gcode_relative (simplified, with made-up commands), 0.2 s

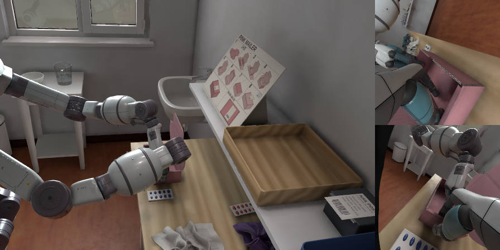R 856 -227 830, 0 0 -100, -3 100 0, 0, tips 22 55 152, 23 88 155, 9 56 79. L 898 -61 807, 55 4 -84, 15 98 14, 17, tips 21 -32 153, 22 -86 154, 9 -54 91. Base. Camera 652 -1282 1746, 23 83 -51, 97 -22 8

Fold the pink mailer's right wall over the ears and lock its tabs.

T1 G91 G1 X1.4 Y-4.6 Z36.6 A2.2 B0.3 C-1.2 S9.0
T1 M100 (thumb) 0.0 -13.1 1.1
T1 M100 (index) -1.4 8.8 -0.5
T1 M100 (middle) 0.0 -1.4 6.5
T2 G91 G1 X0.0 Y0.0 Z0.0 A0.0 B0.0 C0.0 S23.2
T2 M100 (thumb) 0.0 3.5 0.5
T2 M100 (index) -0.3 -3.6 0.3
T2 M100 (middle) 0.0 0.0 3.1
